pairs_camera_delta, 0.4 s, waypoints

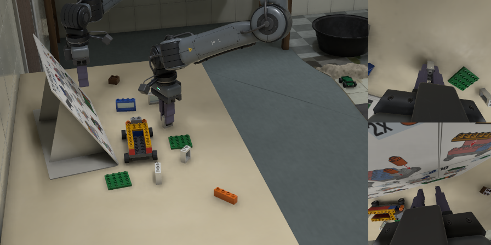R -312 -131 1826, 3 87 50, -23 -48 85, 29. L -52 -15 1824, 3 87 49, 57 39 -72, 15. Base. Camera 925, -3 -87 -50

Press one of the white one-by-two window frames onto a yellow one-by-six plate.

L: position x=-3 y=-17 z=-18 rotation rx=+0.0 ry=-1.3 rz=-0.6 grip=-15 | base forward=+0 left=+0 turn_left=+0.0
